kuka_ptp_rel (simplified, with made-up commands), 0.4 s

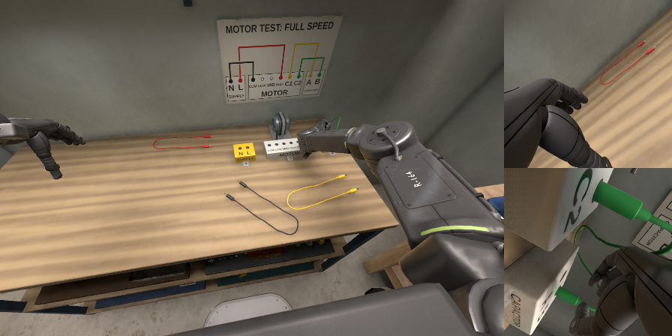R joints 82 28 -129 52 -157 64 -134, 684 -442 69, 2 -95 -32, 100 3 -1, 13, tips 14 21 90, 14 58 91, 5 37 62, -8 34 55, -18 33 50. L joints 143 83 -126 123 80 -72 42, 459 337 286, 0 0 -100, -100 0 0, 81, tips 13 10 103, 18 -89 104, 3 -90 105, -11 -90 102, -24 -88 86. Torso joints 705. Base. Head -9 50. Camera 130 -11 571, 63 -10 -77, -15 -99 0

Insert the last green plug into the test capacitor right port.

R: PTP_REL {A1 6.09, A2 0.65, A3 0.89, A4 8.37, A5 2.39, A6 6.29, A7 -3.00}
L: PTP_REL {A1 -0.01, A2 -0.06, A3 0.00, A4 -0.03, A5 0.01, A6 0.02, A7 0.02}
